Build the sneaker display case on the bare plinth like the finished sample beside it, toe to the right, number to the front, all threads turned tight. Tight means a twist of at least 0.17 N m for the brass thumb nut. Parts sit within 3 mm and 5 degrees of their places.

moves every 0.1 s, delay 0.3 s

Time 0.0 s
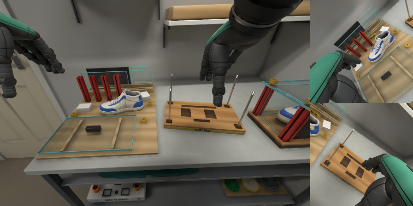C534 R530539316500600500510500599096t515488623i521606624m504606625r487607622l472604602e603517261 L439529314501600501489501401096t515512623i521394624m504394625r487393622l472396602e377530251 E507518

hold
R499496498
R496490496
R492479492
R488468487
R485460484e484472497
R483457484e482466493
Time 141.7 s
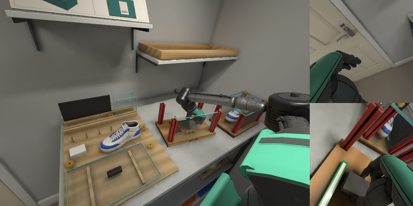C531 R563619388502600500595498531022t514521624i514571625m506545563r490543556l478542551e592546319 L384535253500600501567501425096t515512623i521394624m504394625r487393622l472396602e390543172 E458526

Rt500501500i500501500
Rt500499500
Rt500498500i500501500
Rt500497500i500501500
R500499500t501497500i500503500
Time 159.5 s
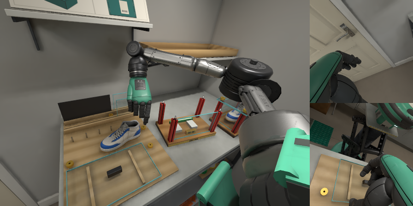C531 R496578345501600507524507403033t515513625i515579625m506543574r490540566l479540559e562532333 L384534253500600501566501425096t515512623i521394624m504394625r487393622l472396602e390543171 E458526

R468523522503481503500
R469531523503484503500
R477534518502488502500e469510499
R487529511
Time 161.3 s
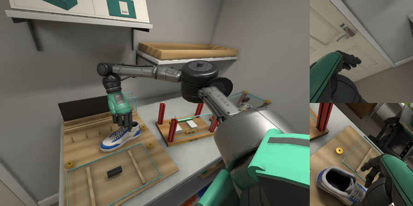C531 R475598358493599511561513422070t515496625i519598626m504564615r489547603l480539585e533536335 L384535253500600501567501425096t515512623i521394624m504394625r487393622l472396602e390543171 E458526

Rt500502501i500494501m500497500r501501499l501497502
Rt500508501i500488501m500488500r500493499l501494503
Rt500513501i500492501m500488500l500497501
Rt500513501i500495500m500495500r500496500l500498501
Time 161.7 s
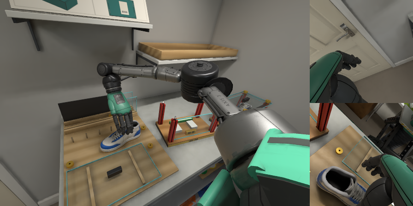C531 R475598358493599511561513422096t515488623i521605624m504605625r487600623l472599605e533536335 L384535253500600501567501425096t515512623i521394624m504394625r487393622l472396602e390543171 E458526

Rt500508501r500497500
Rt500498500i500497500m500499500
Rt500492498m500498500r500499500
Rt500498499i500497500m500497500r500499500
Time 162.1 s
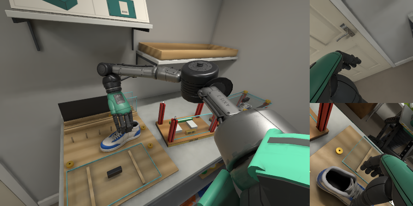C531 R475598358493599511561513422082t515498625i521595625m504594625r487594622l473593608e533536335 L384535253500600501566501425096t515512623i521394624m504394625r487393622l472396602e390543171 E458526

hold
Rt500503500
Rt500504500
Ri500498501m500498500
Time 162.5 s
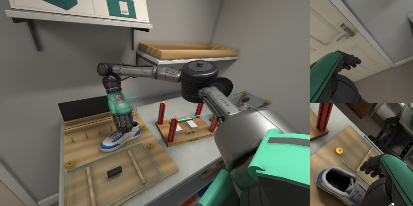C531 R475598358493599511561513422081t515497625i521592625m504593625r488593622l473593608e533536335 L384535253500600501566501425096t515512623i521394624m504394625r487393622l472396602e390543171 E458526

Rt500501500i501500500m500499500
Rt500501500i500499500
R500501500t500505501i500497500m500499500
R500506500t500501500i500501500m500501500
R500513500500501501500
R500524500m500501500
R501532500
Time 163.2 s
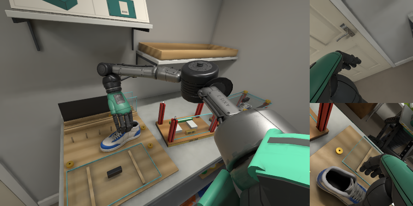C531 R475598358493599511561513422073t515503625i521590626m504591625r488592622l473593608e533536335 L384535253500600501566501425096t515512623i521394624m504394625r487393622l472396602e390543171 E458526

R501534500e497511500
R500529500
R500521500
R500513499
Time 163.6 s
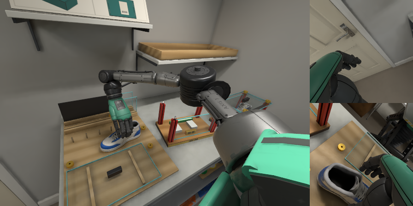C531 R475606358492599511560513421074t515503625i521591626m504591625r488592622l473593608e533540335 L384535253500600501566501425096t515512623i521394624m504394625r487393622l472396602e390543171 E458526

R500506500
hold
hold
hold
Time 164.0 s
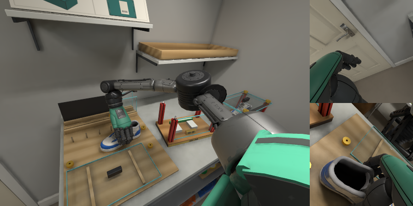C531 R475615358492599511560513421074t515503625i521591626m504591625r488592622l473593608e532543335 L384535253500600501567501425096t515512623i521394624m504394625r487393622l472396602e390543171 E458526

Rt500503500i500496500m500495500r500496500l500495501
hold
Rt500504500i500496500m500495500r500496500l500496501
Rt500503500i500496500m500495500r500496500l500494500
Rt500503500i500496500m500495500r500496500l500494500
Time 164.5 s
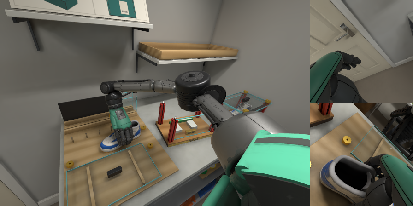C531 R475616358492599511560513422071t515504625i521589626m504589625r488590622l473590609e532544335 L384535253500600501566501425096t515512623i521394624m504394625r487393622l472396602e390543171 E458526

Rt500503500i500496500m500495500r500496500
Rt500504500i500495500m500495500r500495500l500495500
Ri500495500m500495500r500495500l500494500
Rt500504500i500495500m500495500r500495500
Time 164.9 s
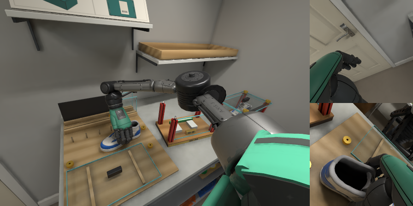C531 R475616358492599511560514422061t515508625i521584626m504583625r488585622l473583609e532544335 L384535253500600501566501425096t515512623i521394624m504394625r487393622l472396602e390543171 E458526

Rt500504500i500495500m500495500r500499500l500495500
Rt500499500i500495500m500500499l500495500
Ri500495500m500501500l500495500
Ri500494500l501500500
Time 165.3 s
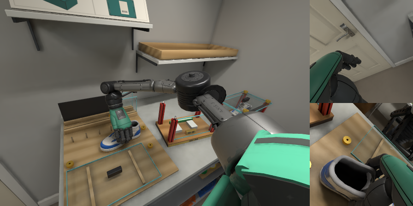C531 R475616358492599511560513422053t515511625i521579626m504578626r488581622l473577609e532544335 L384535253500600501566501425096t515512623i521394624m504394625r487393622l472396602e390543171 E458526

Ri500494500l500501500
Rt500506500i500498500m500498500r500499500l500499500
Rt500512499i500497499m500497499l500499500
Rt501517499i500495499m500496499r500498499
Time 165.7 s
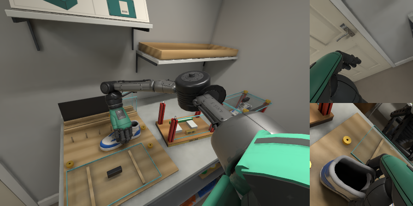C531 R475616358492599511561513422053t515509625i521574626m504579626r488581622l473574609e532544335 L384535253500600501566501425096t515512623i521394624m504394625r487393622l472396602e390543171 E458526

Rt501514498i500494498l500499500
R500497499501501501500t500514498i500491498m500495499r500498500
R501492499501503501500i500490498
R501486499500507500500
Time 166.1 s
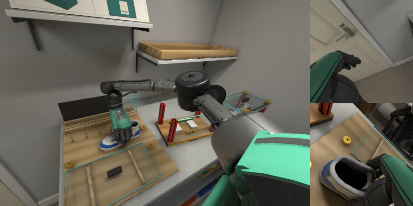C531 R475616358492599511560513421048t516513625i521574626m504577625r488580622l472574609e532544335 L384535253500600501566501425096t515512623i521394624m504394625r487393622l472396602e390543171 E458526

R501483499499513500500r500498500l501498500
R502481498500518500500
R502480498500520500500
R503480497500521500500e514491501
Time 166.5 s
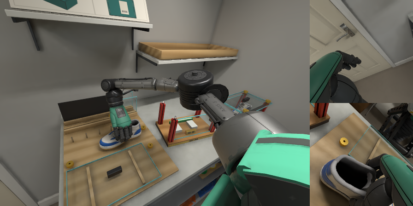C531 R475613358492599512555514418046t516514624i521573625m504576625r488578622l472573609e533543335 L384535253500600501566501425096t515512623i521394624m504394625r487393622l472396602e390543171 E458526

R504480496500521500500e515490501
R506480495500521500500
R506480495499521501500
R508480495499521501500
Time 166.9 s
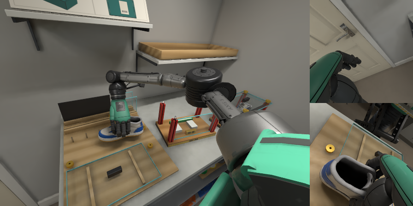C531 R476605357496599514530514406045t516514624i521572625m504575625r488578622l473572609e538540336 L384535253500600501566501425096t515512623i521394624m504394625r487393622l472396602e390543171 E458526

R509480494500521500500
R510480493500521500500
R510480493500521500500
R512480494499520500500e526492495
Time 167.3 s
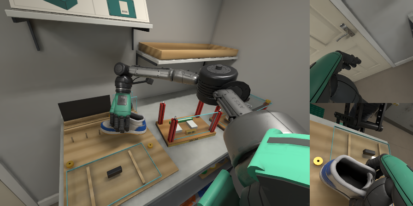C531 R479598355500599514502514401045t516514624i521572625m504575625r488578622l473572609e546538336 L384535253500600501566501425096t515512623i521394624m504394625r487393622l472396602e390543171 E458526

R513479494500520500500
R514479493500521500500
R515480493500521500500
R516479495499521500500
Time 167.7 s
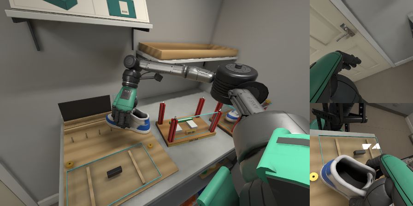C531 R484590353504599513474514405045t516514624i521572625m504575625r488578622l473572609e557536334 L384535253500600501566501425096t515512623i521394624m504394625r487393622l472396602e390543171 E458526

R517479496499521500500
R518479496499521500500
R519479497500520500500
R519478499500520500500
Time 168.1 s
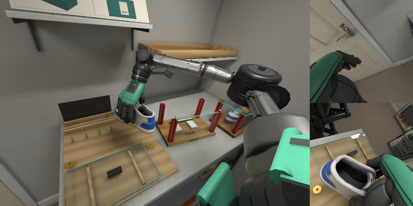C531 R490582350508599512447514416045t516514624i521572625m504575625r488578622l473572609e568535331 L384535253500600501566501425096t515512623i521394624m504394625r487393622l472396602e390543171 E458526

R520478501500521499500
R520478503500521499500
R521479506500521500500
R522480508500521500500r500498499l499499500
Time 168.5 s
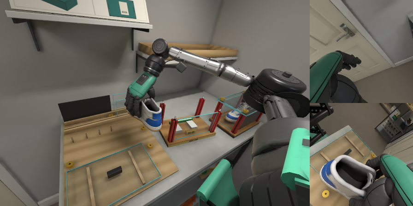C531 R497574350511599509426514435045t516514624i521572625m504575625r488578622l473572609e579536327 L384535253500600501567501425096t515512623i521394624m504394625r487393622l472396602e390543171 E458526

R522481511500521500500
R522482513500520500500
R522483517500521500500
R522485519500521500500
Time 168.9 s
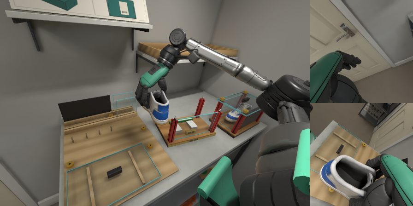C531 R506566352513599505410514459045t516514624i521572625m504575625r488577621l472572609e587538322 L384535253500600501566501425096t515512623i521394624m504394625r487393622l472396602e390543171 E458526

R522487522500521500500r500499500l500498500
R522490524500520499500
R521493526500520499500
R520497527500521500500
